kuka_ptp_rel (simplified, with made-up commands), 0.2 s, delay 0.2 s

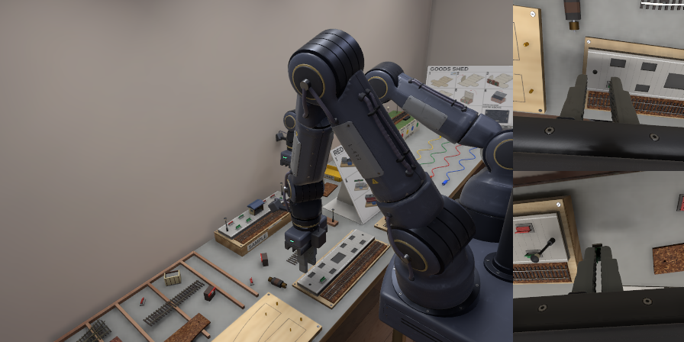R joints -19 70 -23 52 9 62 4, 638 -81 77, 0 10 -99, 2 -99 -10, 5. L joints -8 28 -12 131 -37 25 37, 335 216 81, 1 0 -100, 8 -100 0, 24. Torso joints 484. Base. Camera -145 753 720, 68 -57 -46, -68 -73 -10

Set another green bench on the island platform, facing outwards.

R: PTP_REL {A1 -4.55, A2 -4.13, A3 1.97, A4 6.82, A5 -2.86, A6 -0.65, A7 -5.67}
R: GRIP(5.8)
L: PTP_REL {A1 5.31, A2 1.57, A3 0.23, A4 -8.26, A5 3.77, A6 3.00, A7 -4.28}
L: GRIP(27.3)
